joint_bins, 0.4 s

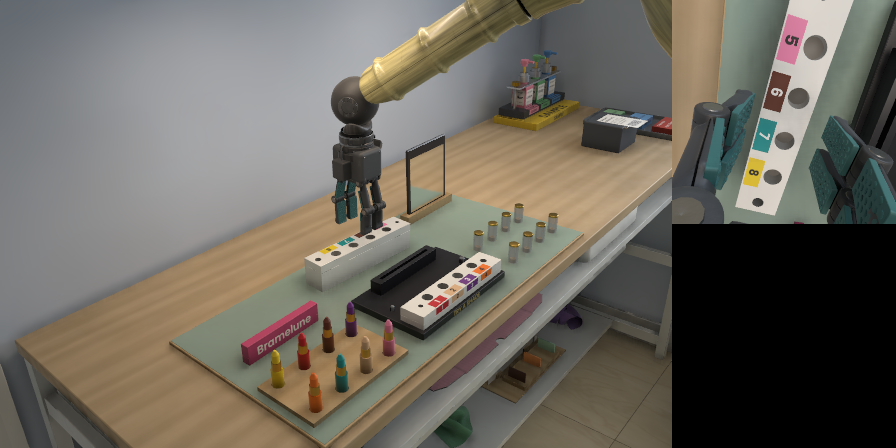R joints 135 11 21 85 -27 -56 119, 845 -153 972, 0 0 -100, -100 9 0, 58. Torso joints 555. Base. Camera 82 685 1519, 63 -64 -44, -73 -68 -5

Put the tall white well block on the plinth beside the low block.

121 128 127 131 124 137 131 146 129 128 128 128
